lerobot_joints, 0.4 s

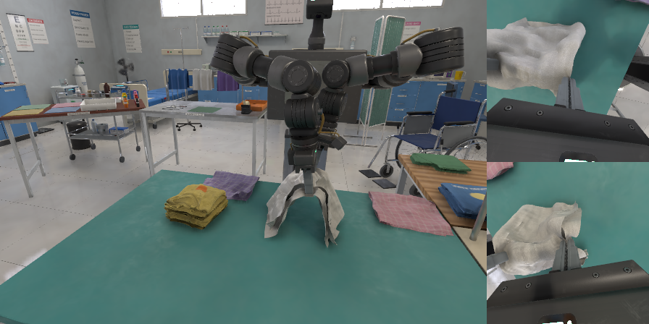R joints 102 2 -110 75 -66 22 81, 567 -8 939, -6 16 -98, 99 -9 -7, 2. L joints 102 7 -102 119 -68 -4 106, 421 8 939, 11 -17 -98, -99 8 -12, 2. Torso joints 718. Base. Camera 1242 -55 1277, -91 -18 -37, -19 98 0
{"right_j1.pos": 101.6, "right_j2.pos": 2.4, "right_j3.pos": -109.6, "right_j4.pos": 74.9, "right_j5.pos": -65.8, "right_j6.pos": 21.9, "right_j7.pos": 81.1, "right_grip.pos": 2, "left_j1.pos": 102.2, "left_j2.pos": 7.0, "left_j3.pos": -102.0, "left_j4.pos": 118.9, "left_j5.pos": -68.3, "left_j6.pos": -3.7, "left_j7.pos": 106.1, "left_grip.pos": 2, "t1.pos": 718.2, "forward.pos": 0.0, "left.pos": 0.0, "turn_left.pos": 0.0}

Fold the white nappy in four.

{"right_j1.pos": 107.1, "right_j2.pos": 4.4, "right_j3.pos": -107.0, "right_j4.pos": 76.3, "right_j5.pos": -67.6, "right_j6.pos": 26.4, "right_j7.pos": 82.3, "right_grip.pos": 2, "left_j1.pos": 108.1, "left_j2.pos": 9.9, "left_j3.pos": -96.7, "left_j4.pos": 121.0, "left_j5.pos": -69.0, "left_j6.pos": 2.5, "left_j7.pos": 106.6, "left_grip.pos": 0, "t1.pos": 717.7, "forward.pos": 0.0, "left.pos": 0.0, "turn_left.pos": 0.0}
